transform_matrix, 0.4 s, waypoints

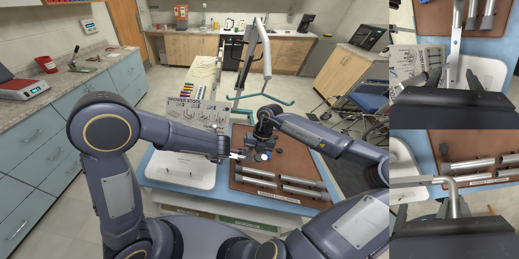R 425 -187 203, -23 1 -97, -9 -100 1, 24. L 441 -32 194, 52 -6 -85, -85 8 -52, 60. Base. Camera 53 13 727, 69 12 -71, 18 -98 0
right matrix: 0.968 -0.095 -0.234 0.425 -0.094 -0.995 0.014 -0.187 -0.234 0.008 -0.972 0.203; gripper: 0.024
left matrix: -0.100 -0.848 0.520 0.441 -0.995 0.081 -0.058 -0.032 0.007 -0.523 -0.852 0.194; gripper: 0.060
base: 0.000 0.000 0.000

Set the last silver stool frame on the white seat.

right matrix: 0.966 -0.104 -0.237 0.426 -0.099 -0.995 0.034 -0.187 -0.239 -0.009 -0.971 0.203; gripper: 0.000
left matrix: -0.096 -0.850 0.517 0.473 -0.995 0.075 -0.061 -0.036 0.013 -0.521 -0.854 0.141
